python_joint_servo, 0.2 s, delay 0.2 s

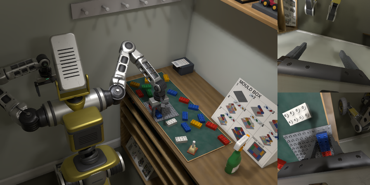R joints 119 31 91 134 82 61 21, 27 -487 34, 0 0 -100, 6 100 0, 45. L joints 108 31 -83 116 -69 97 -92, 333 73 176, 0 0 -100, 0 100 0, 110. Torso joints 240. Base. Camera -1031 236 1216, 68 -38 -63, -46 -89 3
right.servo_j([2.084, 0.540, 1.581, 2.339, 1.436, 1.067, 0.364])
right.gripper.move(0.045)
left.servo_j([1.877, 0.536, -1.449, 2.025, -1.209, 1.698, -1.612])
left.gripper.move(0.110)
torso.move(0.240)
base.move(0.000, 0.000, 0.000)

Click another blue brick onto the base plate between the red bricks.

right.servo_j([2.086, 0.523, 1.547, 2.341, 1.406, 1.090, 0.376])
